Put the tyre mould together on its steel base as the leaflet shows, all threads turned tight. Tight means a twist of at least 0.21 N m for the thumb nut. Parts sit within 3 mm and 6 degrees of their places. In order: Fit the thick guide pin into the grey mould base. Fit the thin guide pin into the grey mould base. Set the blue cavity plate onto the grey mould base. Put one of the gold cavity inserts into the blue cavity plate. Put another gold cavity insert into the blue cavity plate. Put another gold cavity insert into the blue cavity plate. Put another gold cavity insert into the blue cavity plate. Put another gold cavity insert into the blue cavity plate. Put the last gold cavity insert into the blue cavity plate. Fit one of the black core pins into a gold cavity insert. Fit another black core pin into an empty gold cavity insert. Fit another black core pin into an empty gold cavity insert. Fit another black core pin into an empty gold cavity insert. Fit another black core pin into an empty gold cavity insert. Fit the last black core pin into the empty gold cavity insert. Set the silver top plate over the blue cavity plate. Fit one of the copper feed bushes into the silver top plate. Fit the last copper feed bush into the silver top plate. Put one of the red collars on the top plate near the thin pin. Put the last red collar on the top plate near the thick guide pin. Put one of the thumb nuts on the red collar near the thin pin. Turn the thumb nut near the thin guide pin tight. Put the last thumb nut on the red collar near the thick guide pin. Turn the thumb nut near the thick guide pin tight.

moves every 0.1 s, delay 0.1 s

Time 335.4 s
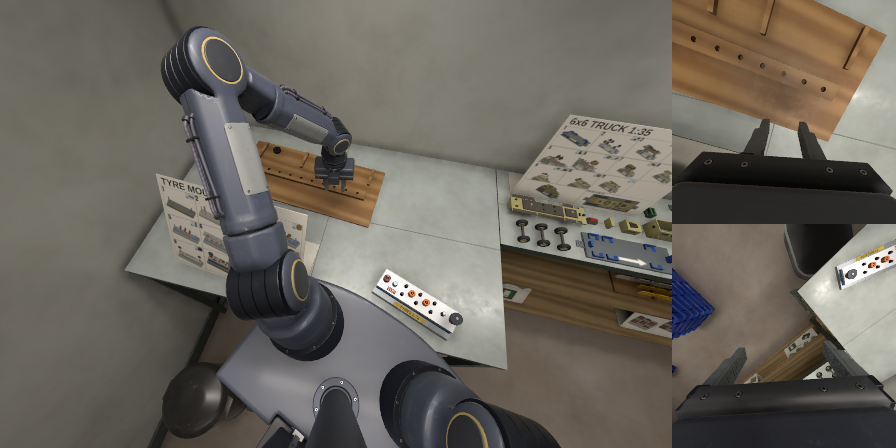C562 R638609246500600500438500579110e575533202 L496674378500600506600500495040e451559343 E535561

L464499543501489500500
L464499543501489500500
L465500543502490500500
L465500543502490500500
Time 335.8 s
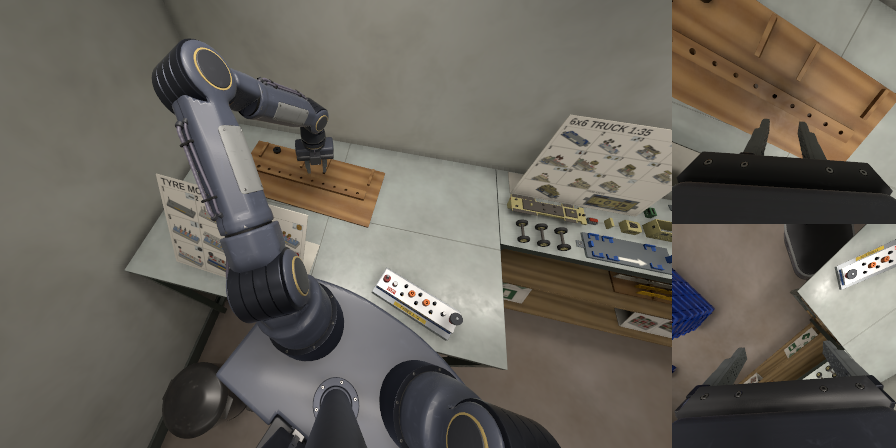C562 R638609246500600500438500579110e575533202 L481673397500600508599500511040e445564345 E535561

L464499543501491500500
L465499542501491501500e491523510
L464499543501491501500
L464499542501492500500
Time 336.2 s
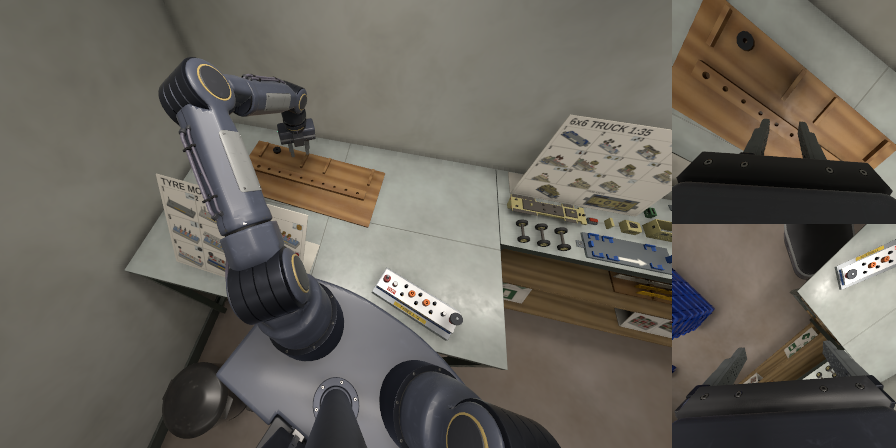C562 R638609246500600500438500579110e575533202 L465674416498600509597500525040e441572349 E535561

L465500543501492500500
L467501541501493500500
L470506537501494501500
L473510533501496501500
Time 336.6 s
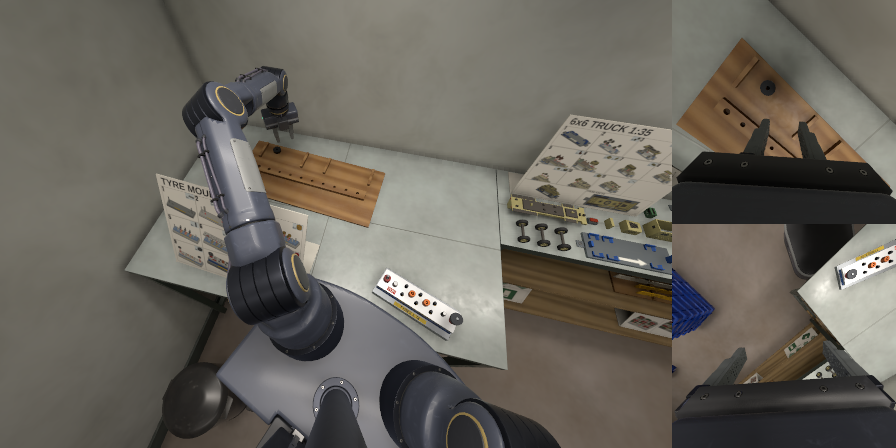C562 R638609246500600500438500579110e575533202 L450674434497600509593499536040e441587355 E535561

L482513523501498500500
L490514512
L496510504
hold
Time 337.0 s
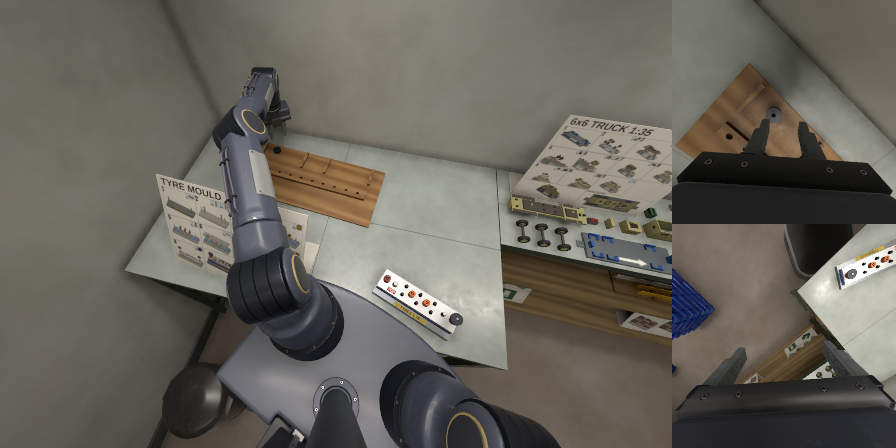C562 R638609246500600500438500579110e575533202 L444681442497600509592499538040e446604361 E535561

hold
hold
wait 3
L501498499
hold
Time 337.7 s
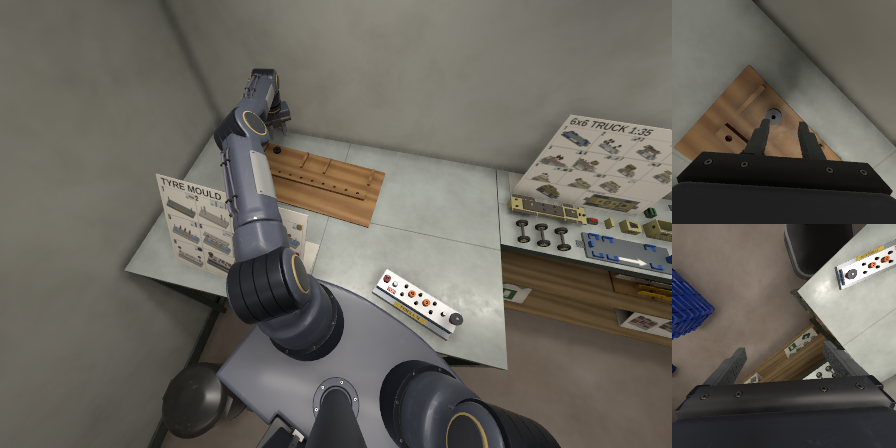C562 R638609246500600500438500579110e575533202 L444681443497600509592499538040e447605361 E535561

hold
hold
L498503497
L495509494500499500500
L492519492500498500500
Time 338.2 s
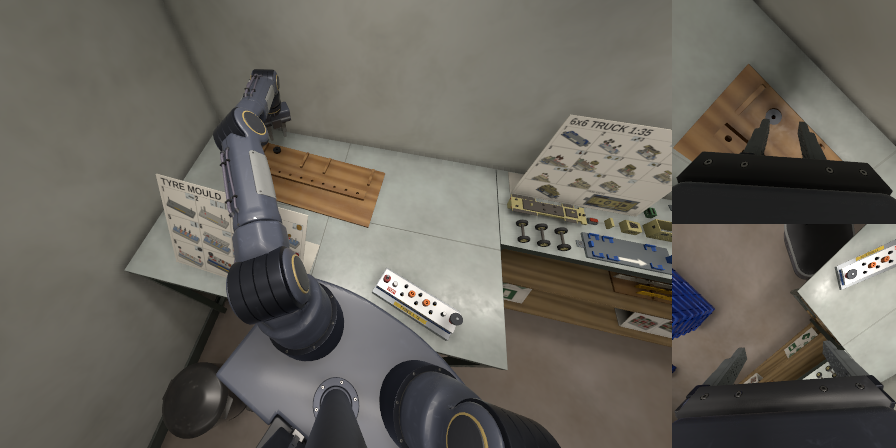C562 R638609246500600500438500579110e575533202 L443682442497600509592499538040e446605361 E535561

L490525492500498501500
L493527494
L497522497
L499516498
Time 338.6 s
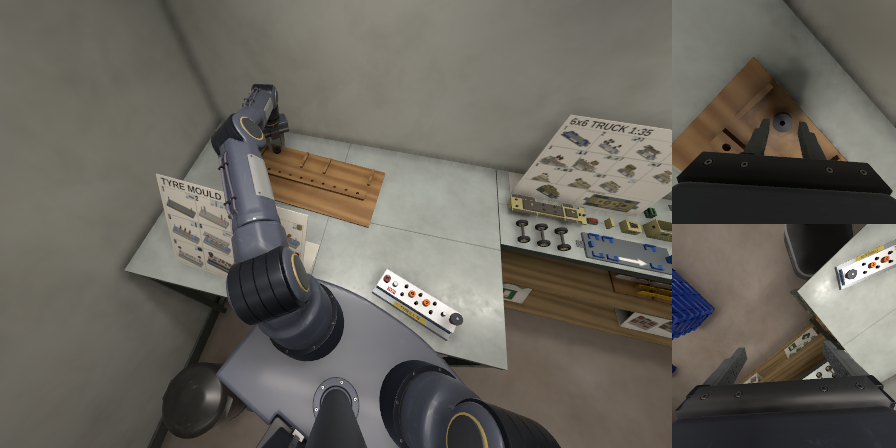C562 R638609246500600500438500579110e575533202 L440693440496600509592500540040e444608360 E535561

L499508499
L500504498
hold
hold
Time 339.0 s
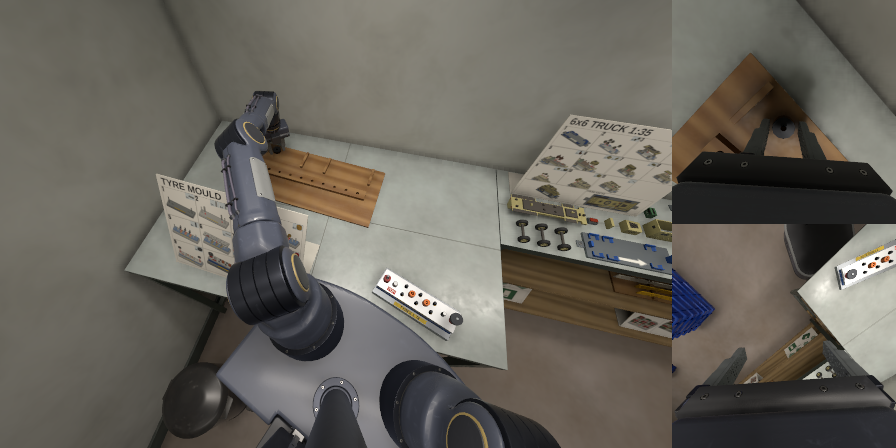C562 R638609246500600500438500579110e575533202 L440697440496600509592500540040e444612361 E535561

hold
L500498499500500500460
hold
hold
hold
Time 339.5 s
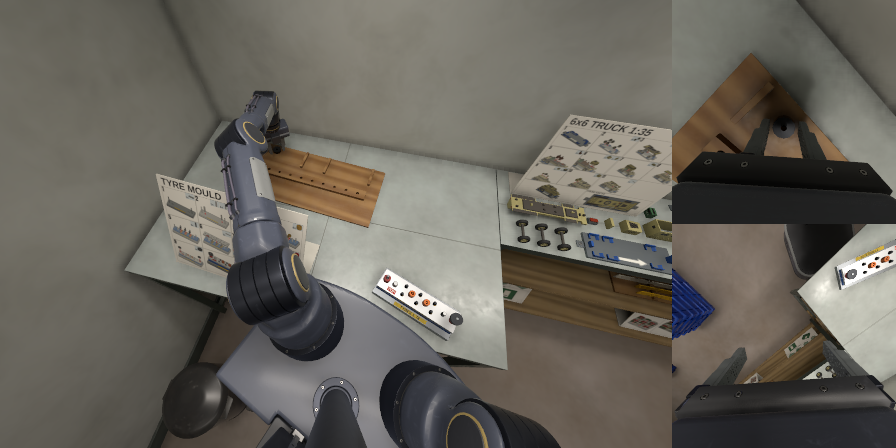C562 R638609246500600500438500579110e575533202 L440697440496600509591500540040e444612361 E535561

hold
hold
L500499499
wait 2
L500492499
L501482498
L502467496
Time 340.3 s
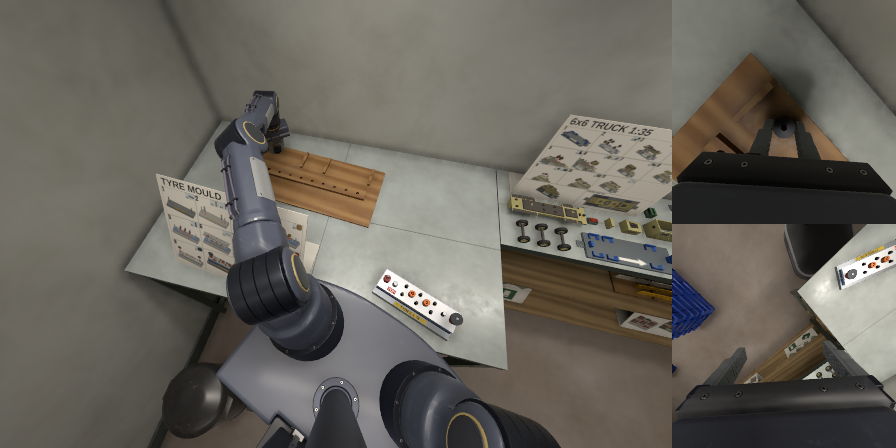C562 R638609246500600500438500579110e575533202 L440696440496600509592500540031e444611361 E535561

L505457492
L511455483500498500500
L518462473500495500500
L525474464500493500500e491453481
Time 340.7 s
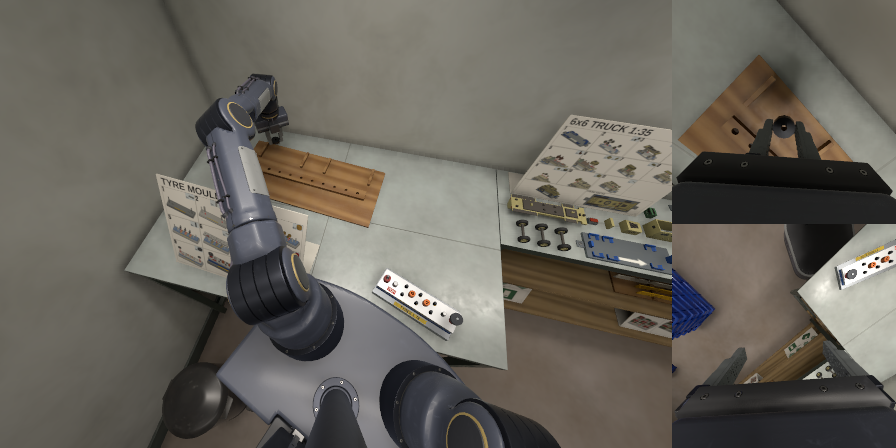C562 R638609246500600500438500579110e575533202 L443680436495599509591500541031e441594357 E535561

L530486458500492499500e495459482
L532495455499490499500
L532497453499489500500
L531499454499489500500
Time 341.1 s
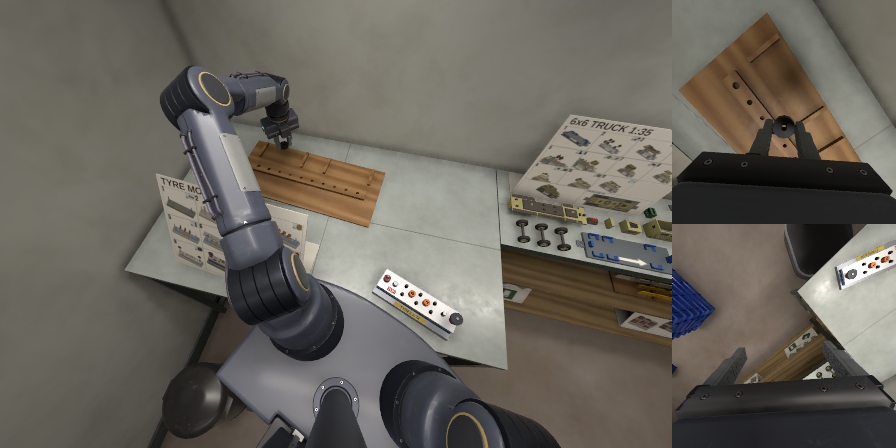C562 R638609246500600500438500579110e575533202 L455673420495599509585500553031e439575349 E535561

L531500455500488500500
L532500455500488500500
L532499455499488500500
L531499455499487499500
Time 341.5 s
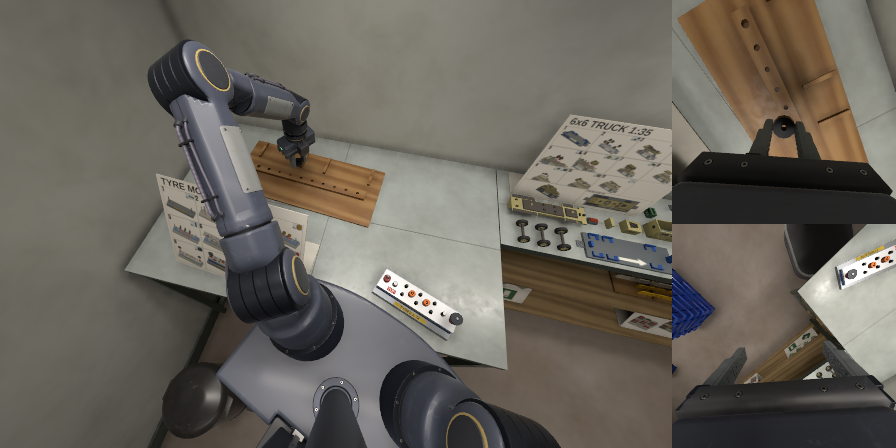C562 R638609246500600500438500579110e575533202 L469673400493599508575500567031e445562344 E535561

L532499454500486499500
L532499454500486500500
L531499455500486500500
L532500454500486500500e519490495
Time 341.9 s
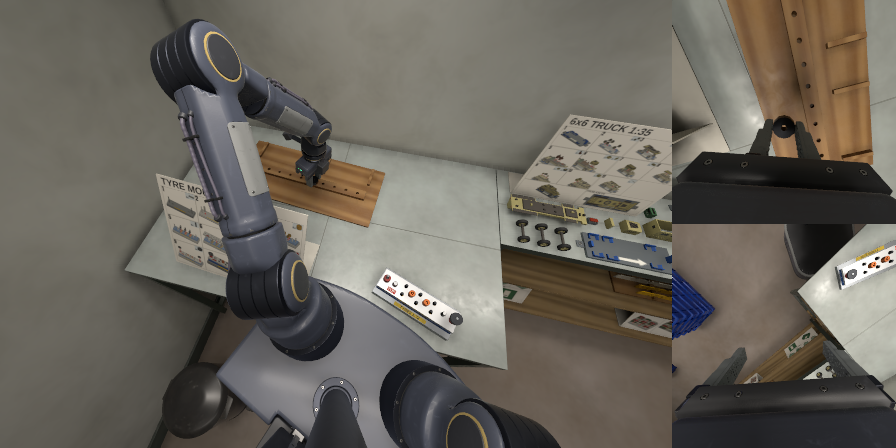C562 R638609246500600500438500579110e575533202 L482673381492599506560500580031e452554340 E535561

L531499455500486500500
L531499456499486500500
L532500455499486500500
L532500455500486500500
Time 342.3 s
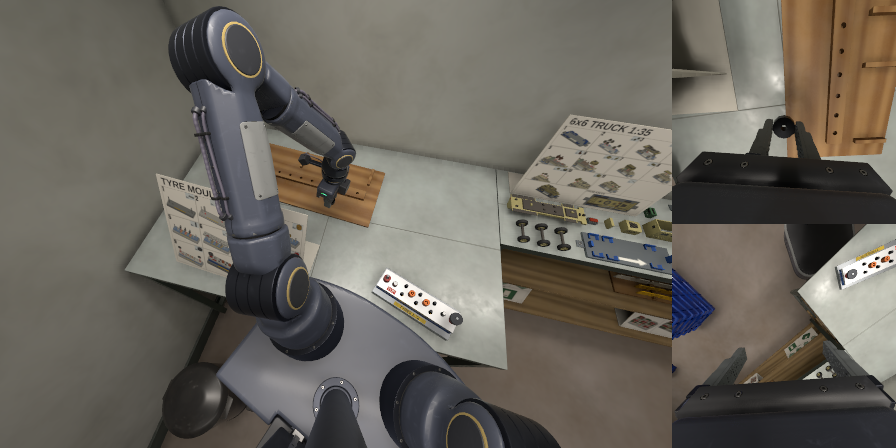C562 R638609246500600500438500579110e575533202 L496673361491599505542500591031e462550337 E535561

L531499455500486500500
L530499455500487499500
L530500455500488499500
L531500455500488500500
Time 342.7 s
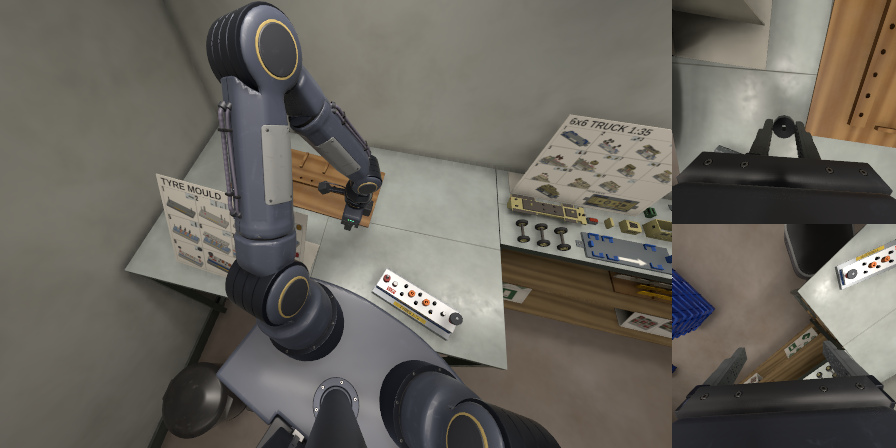C562 R638609246500600500438500579110e574533203 L510673341490599503523500597031e474548335 E535561

L532500455499488500500
L531499456499489500500
L531500456500490499500
L530502458500492499500
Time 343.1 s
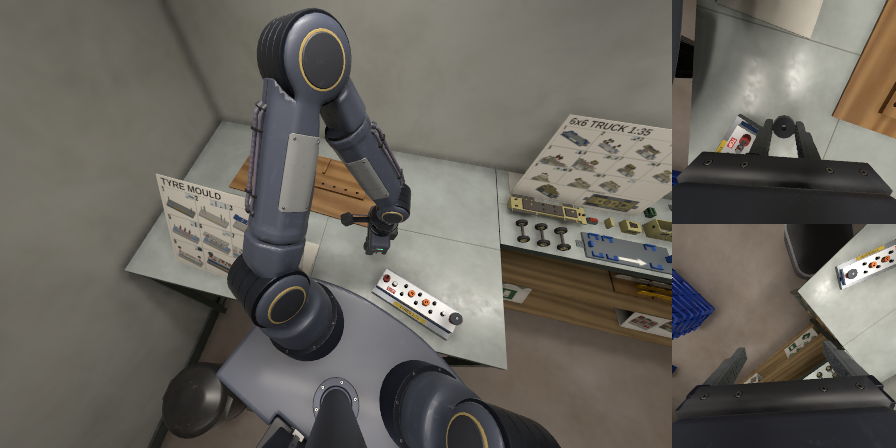C562 R638609246500600500438500579110e574533203 L524673322489599501506500600031e490548331 E535561

L525505463500494500500
L518508474e526509493
L510509485e517509498
L503506495e508505500
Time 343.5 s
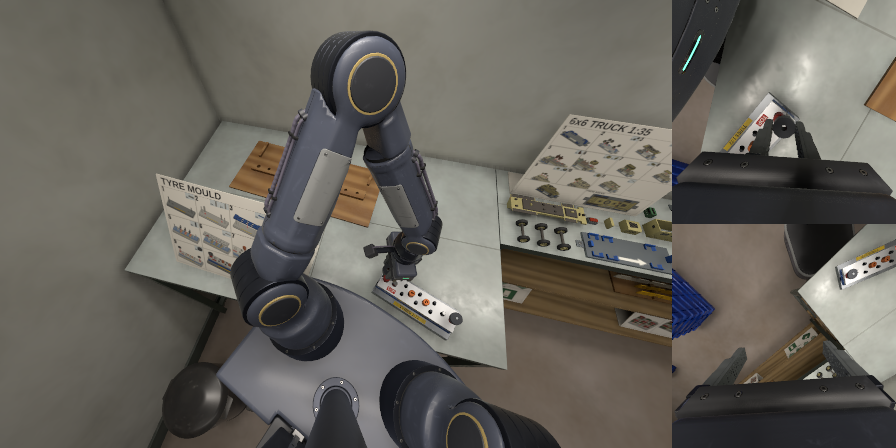C562 R638609246500600500438500579110e574533203 L535675306489599500497499600031e505550325 E535561

hold
hold
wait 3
L498500500
L497500500
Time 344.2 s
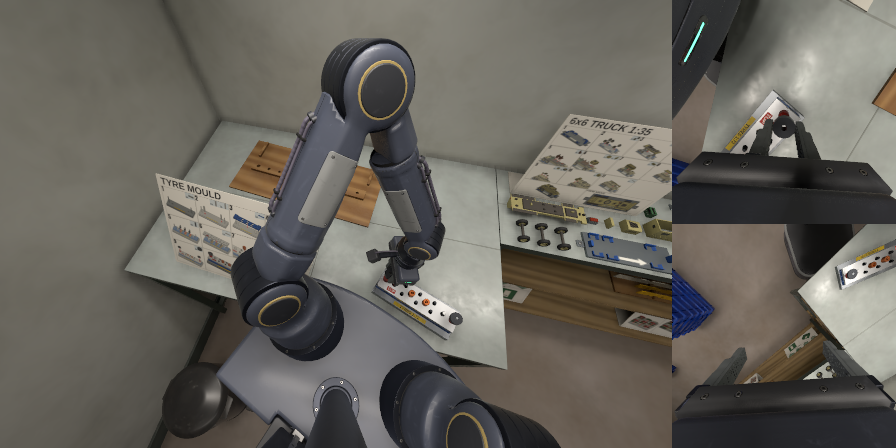C562 R638609246500600500438500579110e574533203 L536677305490599500497500600031e507551325 E535561

hold
L499499500
hold
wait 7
L498501500
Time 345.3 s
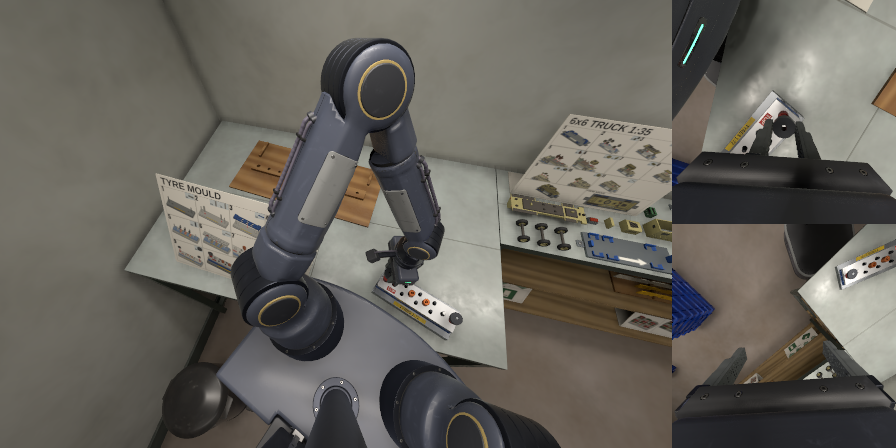C562 R638609246500600500438500579110e574533203 L536677305490599500497500600031e507551325 E535561

L498503499500500499500
L498504499
L498503499
L498502500
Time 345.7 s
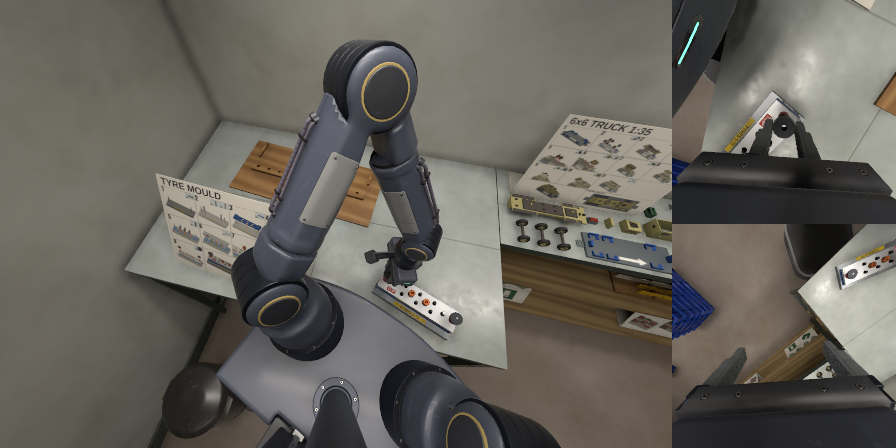C562 R638609246500600500438500579110e574533203 L535678305490600500497500600031e508551324 E535561

L499501500
L499502500
L499503500
L499504499
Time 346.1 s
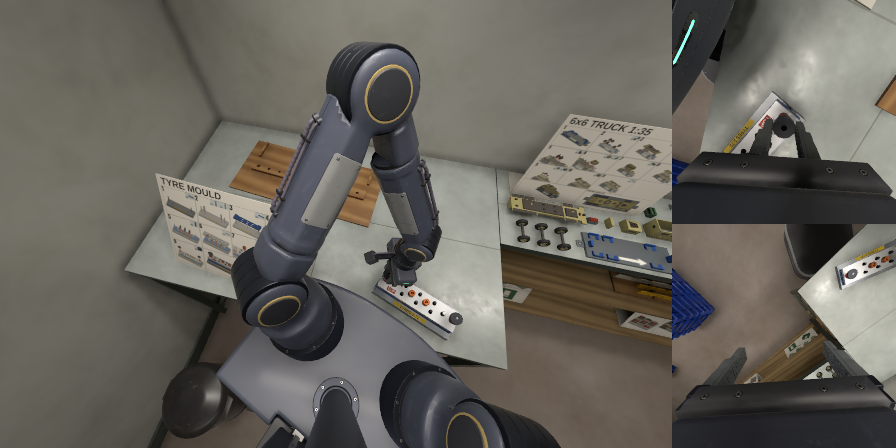C562 R638609246500600500438500579110e574533203 L535679305490600500497500600031e509552324 E535561

L499504499
L499504500
L499504500
L499504500
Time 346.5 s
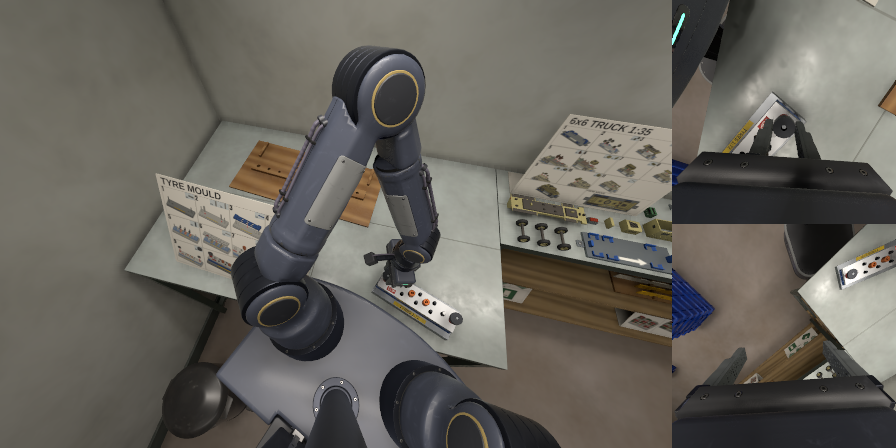C562 R638609246500600500438500579110e574533203 L535681305490600500497500600031e510553324 E535561

L499499500
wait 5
L499500500500500500510
L499500500500500500508
hold
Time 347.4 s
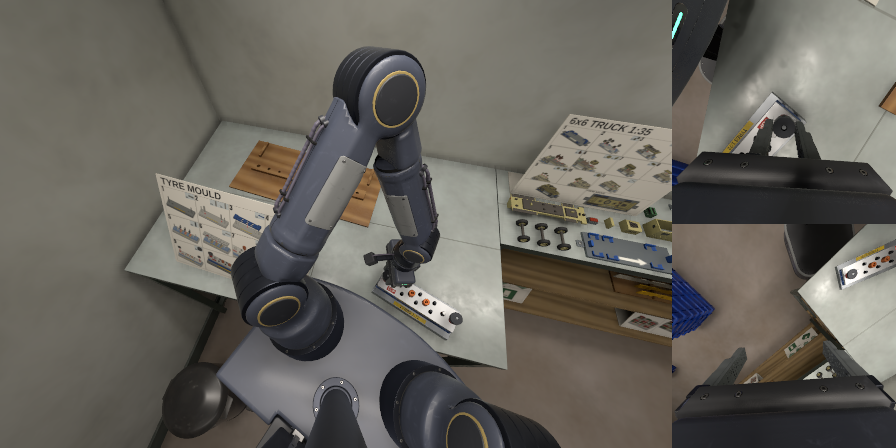C562 R638609246500600500438500579110e574533203 L535681305490600500497500600031e511553325 E535561

hold
hold
hold
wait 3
L499499500500500495500
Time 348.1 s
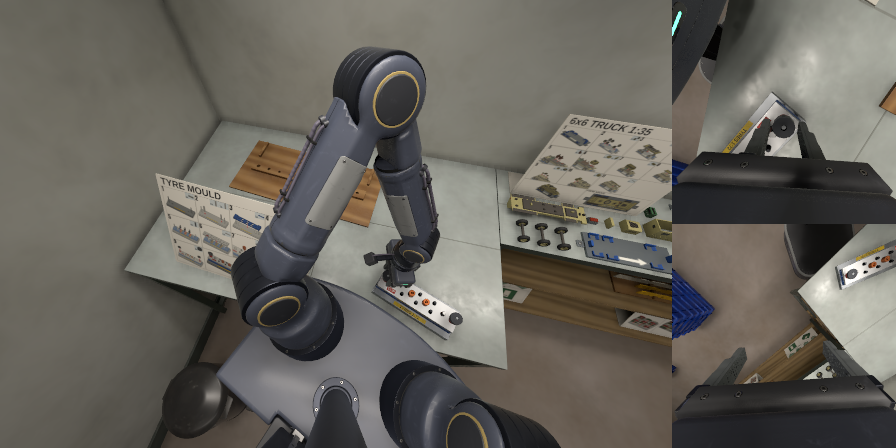C562 R638609246500600500438500579110e574533203 L535681305490600500497500600039e511553324 E535561

L499499500500500490500
L498499499500500492500
hold
hold
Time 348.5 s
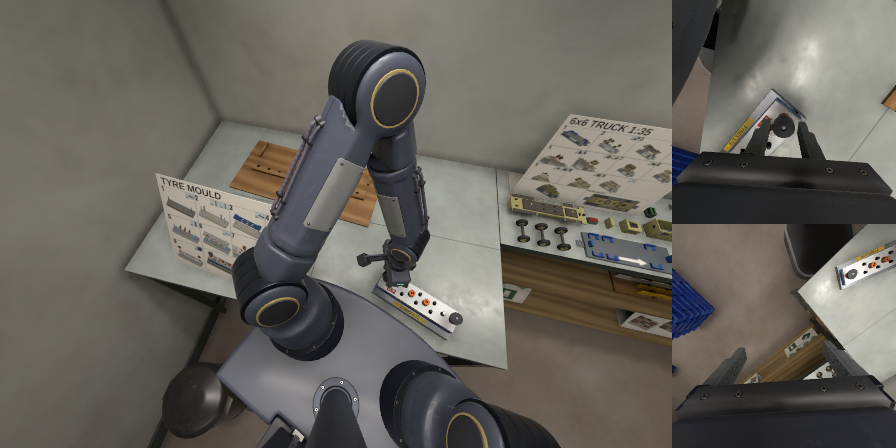C562 R638609246500600500438500579110e574533203 L535681305500600500497500600039e510551322 E535561

L499500499500500500461
hold
hold
hold
hold
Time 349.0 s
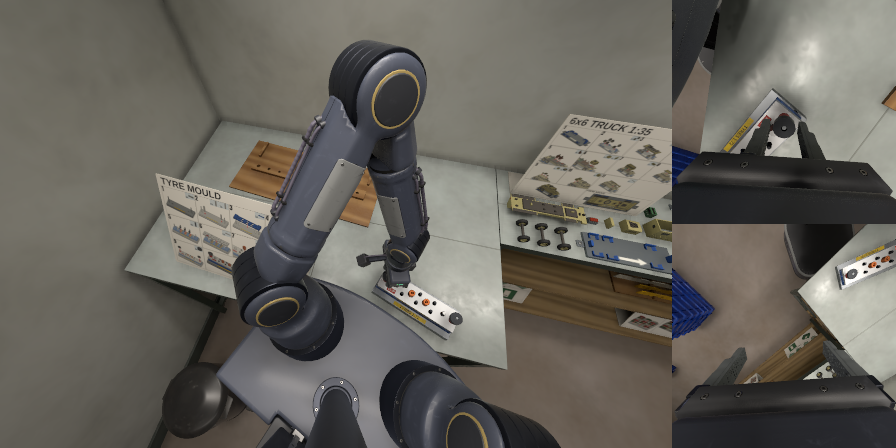C562 R638609246500600500438500579110e574533203 L535681305500600500497500600039e510551322 E535561

hold
hold
hold
L499500500500501499500
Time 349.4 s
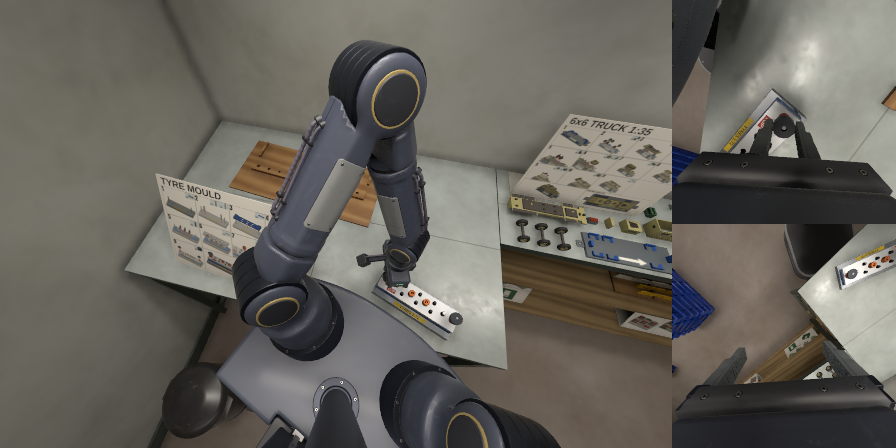C562 R638609246500600500438500579110e574533203 L535681305500600500497500600031e510551322 E535561

L499500500500517499500
L499500500500537500500
L499500500500548500500
L499500500500550500500
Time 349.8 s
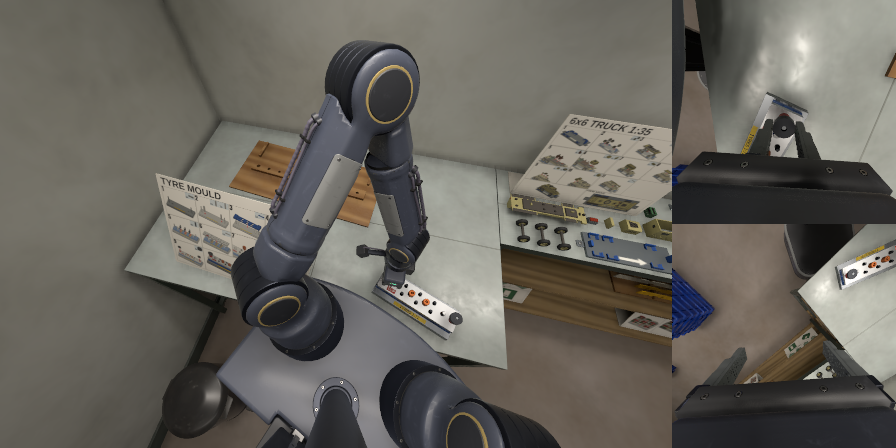C562 R638609246500600500438500579110e574533203 L535681305500600500533500594031e508552324 E535561

L499500500500549500500
L499500500500549500500
L499500500500549500500
L499500500500551500500
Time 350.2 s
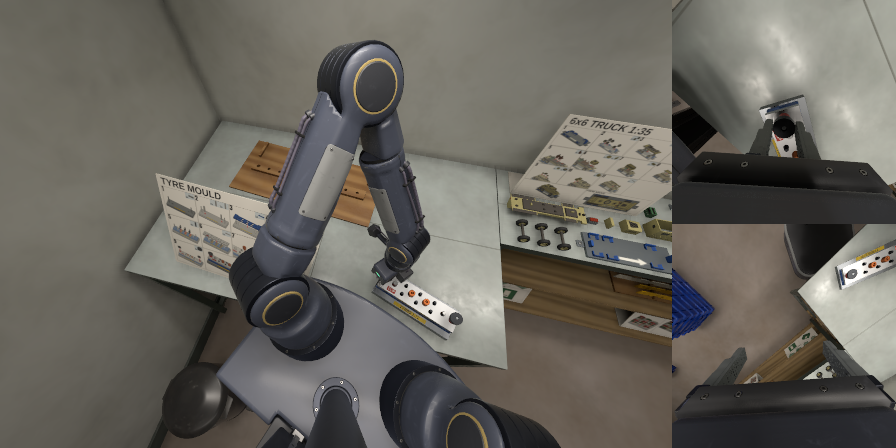C562 R638609246500600500438500579110e574533203 L535681305500600500588500547031e506555331 E535561

L499500500500550500500
L499500500500550500500
L499500500500550500500
L499500500500550500500
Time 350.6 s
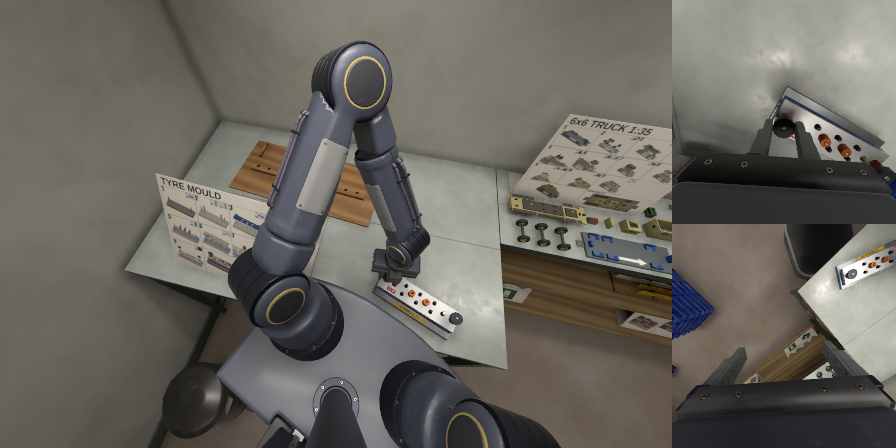C562 R638609246500600500438500579110e574533203 L535681305500600500596500473031e503559336 E535561

L499500500500550500500
L499500500500550500500
L500500500500549500500
L500500500500549500500e495509510
